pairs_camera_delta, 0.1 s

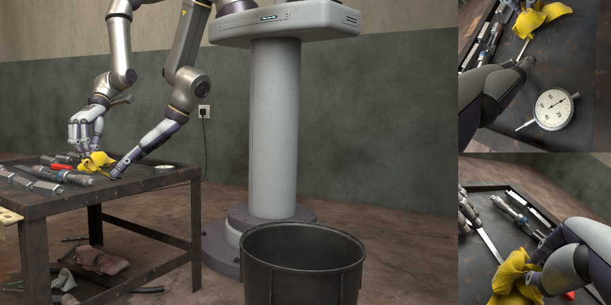R -395 1 1030, 4 100 -2, -35 0 -94, 0, tips 18 46 136, 23 64 139, 5 60 139, -12 51 133. L -175 59 950, 15 97 17, 99 -15 3, 35, tips 61 -114 82, 34 -159 105, 5 -173 107, -22 -160 106. Camera 211, 0 -99 -15

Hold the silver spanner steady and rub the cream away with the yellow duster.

R: position x=+0 y=+0 z=+0 grip=+1 thumb thumb_x=+0 thumb_y=+14 thumb_z=-5 index index_x=-1 index_y=-15 index_z=-5 middle middle_x=+0 middle_y=-8 middle_z=-3 ring ring_x=+0 ring_y=+0 ring_z=+0 | L: position x=+10 y=+4 z=-1 rotation rx=+0.2 ry=+0.3 rz=-1.7 grip=-3 thumb thumb_x=+1 thumb_y=+0 thumb_z=+0 index index_x=+0 index_y=-1 index_z=-1 middle middle_x=+0 middle_y=+5 middle_z=+7 ring ring_x=+0 ring_y=+0 ring_z=+0
